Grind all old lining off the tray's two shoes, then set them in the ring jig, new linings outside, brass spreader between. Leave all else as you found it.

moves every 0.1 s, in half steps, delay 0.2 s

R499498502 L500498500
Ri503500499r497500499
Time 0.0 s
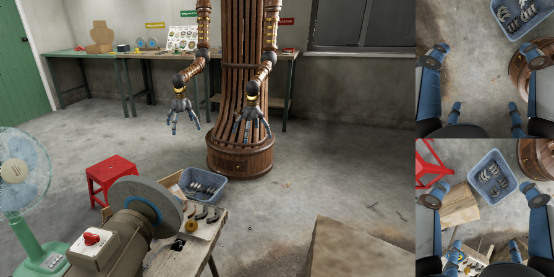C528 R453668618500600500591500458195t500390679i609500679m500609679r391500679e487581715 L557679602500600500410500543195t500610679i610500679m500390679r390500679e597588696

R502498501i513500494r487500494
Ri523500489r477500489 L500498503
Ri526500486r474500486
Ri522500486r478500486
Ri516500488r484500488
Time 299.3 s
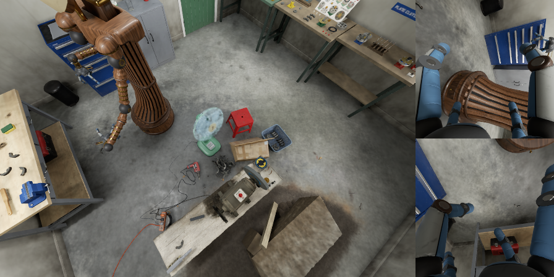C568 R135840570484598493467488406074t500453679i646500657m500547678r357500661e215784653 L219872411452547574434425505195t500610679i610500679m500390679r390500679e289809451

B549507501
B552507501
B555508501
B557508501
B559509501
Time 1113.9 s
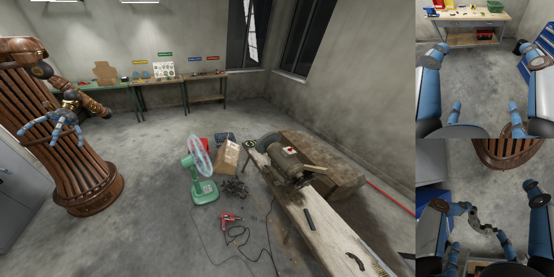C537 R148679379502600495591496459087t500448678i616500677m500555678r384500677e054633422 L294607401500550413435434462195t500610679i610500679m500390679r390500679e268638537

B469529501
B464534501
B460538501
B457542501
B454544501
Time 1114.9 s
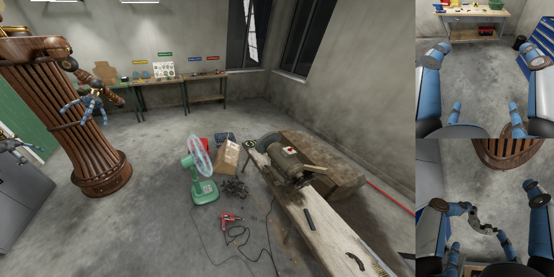C537 R152679439502600495591496459087t500448678i616500677m500555678r384500677e058633482 L298606462500550413436434462195t500610679i610500679m500390679r390500679e271638598

B455543501
B458540501
B462536501
B467532501
B472526501
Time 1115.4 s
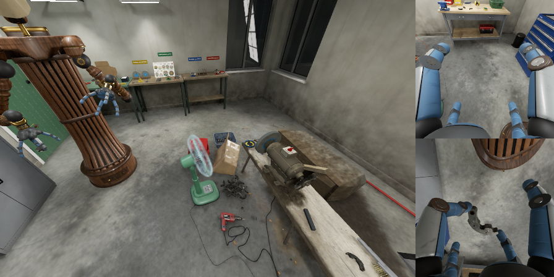C537 R155679475502600495592496460087t500448678i616500677m500555678r384500677e060633515 L301606499501550413436434462195t500610679i610500679m500390679r390500679e273638632

B478521500
B485515500
B492508500
B497503500
B500503500
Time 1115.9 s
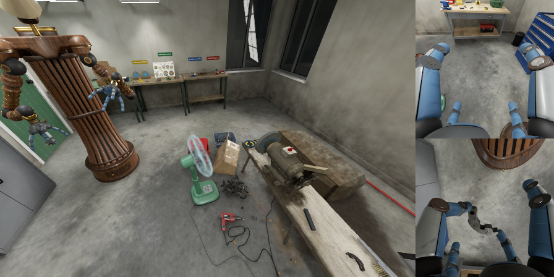C537 R156679487502600494592496460087t500448678i616500677m500555678r384500677e061633529 L302606511501549413436434462195t500610679i610500679m500390679r390500679e274638646

B500506500
B499510500
B498514500
Rm499458483 B497517500
B497521500
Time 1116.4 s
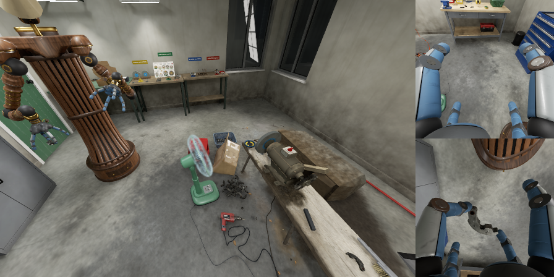C537 R158679489502600495592496460087t500448678i616500677m500555678r384500677e064633532 L304606513501550413436434461195t500610679i610500679m500390679r390500679e276638649

B497524500
B497527500
B497531500
B497534500
B496537500
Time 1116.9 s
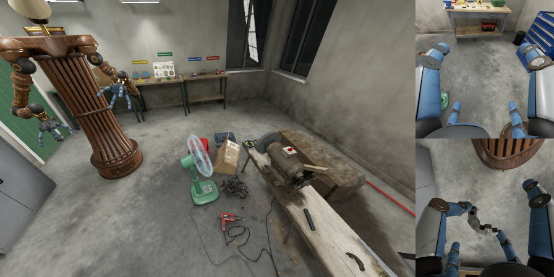C537 R168679500502600495592496460087t500448678i616500677m499555678r384500677e073633542 L313606524501550413436434461195t500610679i610500679m500390679r390500679e286638660

B495540500
B495544500
B495547500
B495549500
B494551500
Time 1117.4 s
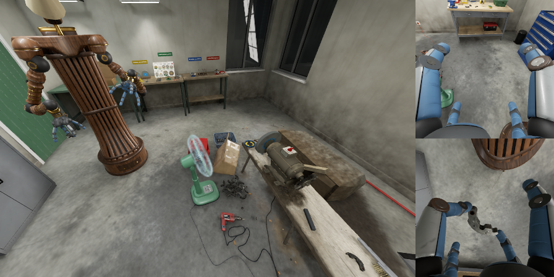C537 R183679517502600495592496460087t500448678i616500677m499555678r384500677e088633559 L329606540501550413436434461195t500610679i610500679m500390679r390500679e301638676

B494554500
B494557500
B494559500
B493561500
Rm501458483 B493563500
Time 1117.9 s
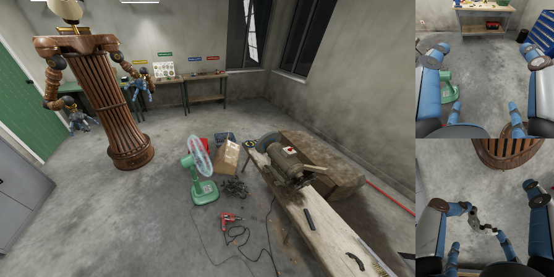C537 R204679539502600495592496460087t500448678i616500677m499555678r384500677e109633581 L349606563501550413436434461195t500610679i610500679m500390679r390500679e322638698

B493565500
B493567500
B492568500
B492570500
B492571500
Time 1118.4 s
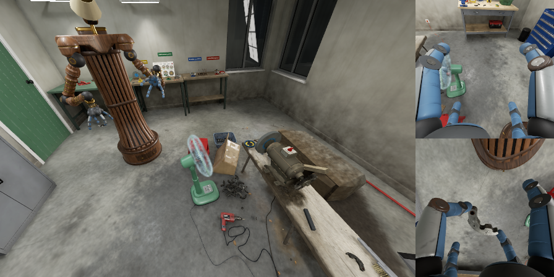C537 R231679568502600495592496460087t500448678i616500677m500555678r384500677e133633608 L377606592501550413436434461195t500610679i610500679m500390679r390500679e346638725

B492572500
B492572500
B492573500
B492574500
B492574500
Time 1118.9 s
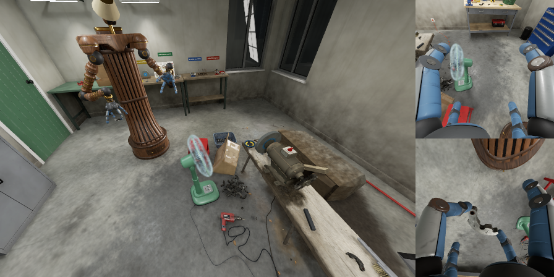C537 R255679594502600495592496460087t500448678i616500677m500555678r384500677e160633637 L401606618501550413436434461195t500610679i610500679m500390679r390500679e373638754

B492574500
B492574500
B492574500
B492574500
B492573500
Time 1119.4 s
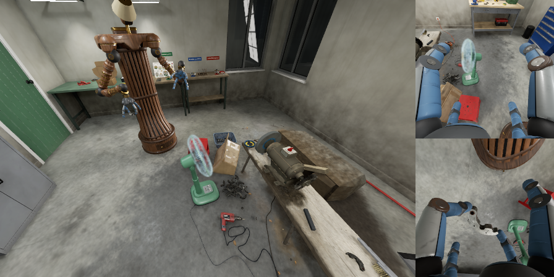C537 R283679624502600495592496460087t500448678i616500677m500555678r384500677e188633667 L429606648501550413436434461195t500610679i610500679m500390679r390500679e401638784

B492572500
B492571500
B492570500
B492569500
B492567500
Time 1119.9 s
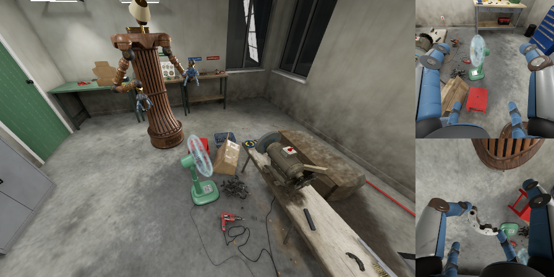C537 R310679653502600495592496460087t500448678i616500677m500555678r384500677e215633696 L456606677501550413436434461195t500610679i610500679m500390679r390500679e428638813

B493566500
B493564500
B493562500
B493560500
B494558500
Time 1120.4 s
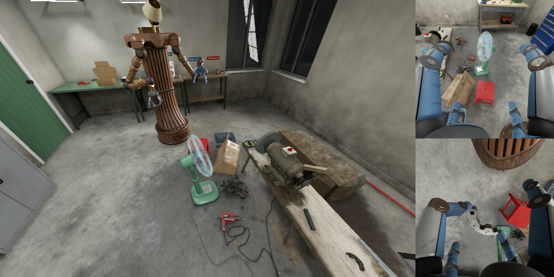C537 R334679680502600495592496460087t500448678i616500677m500555678r384500677e239633722 L480606703501550413436434461195t500610679i610500679m500390679r390500679e452638839

B494556500
B494553500
B494550500
B495547500
B495545500
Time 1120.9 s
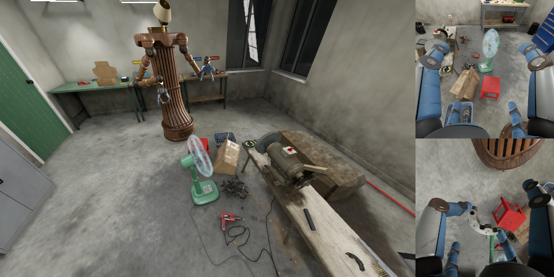C537 R355679702502600495592496460087t500448678i616500677m500555678r384500677e260633744 L501606726501550413436434461195t500610679i610500679m500390679r390500679e472638861

B496542500
B496539500
B496536500
B496532500
B497529500
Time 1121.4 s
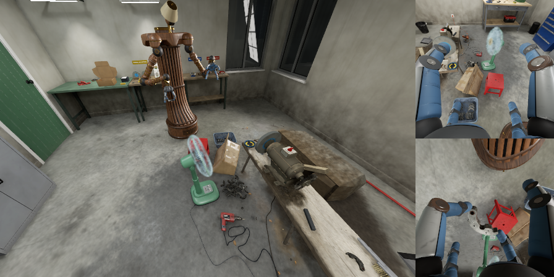C537 R371679720502600495592496460087t500448678i616500677m500555678r384500677e275633760 L517606743501550413436434461195t500610679i610500679m500390679r390500679e488638878

B497526500
B497522500
B498518500
B499515500
B499512500
